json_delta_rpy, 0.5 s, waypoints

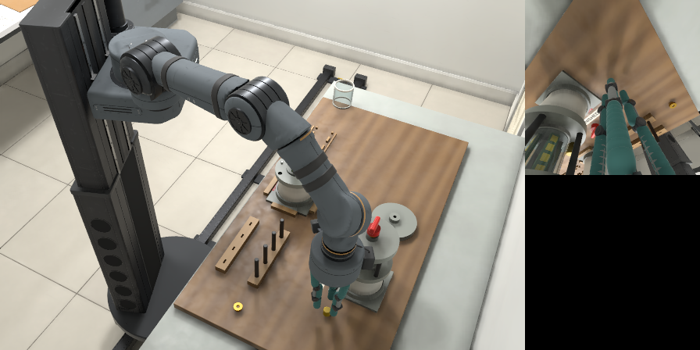R 539 -402 63, -1 1 -100, -35 -94 -1, 28. Base. Camera 482 -1013 1070, -9 69 -72, 99 13 0

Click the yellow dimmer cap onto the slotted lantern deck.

{"arm": {"position": {"x": 1.3, "y": -0.8, "z": -28.8}, "rotation": {"roll": -0.5, "pitch": -0.4, "yaw": -0.1}}, "base": {"forward": 0.0, "left": -0.2, "turn_left": 0.0}}
